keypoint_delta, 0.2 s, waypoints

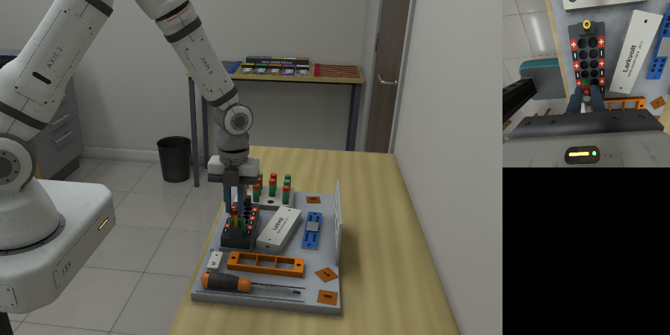R -38 530 915, 0 100 0, 99 0 -15, 17. Base. Camera 1440, 0 42 91, 100 0 0

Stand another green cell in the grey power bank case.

R500510500490500502510501498 B501500501
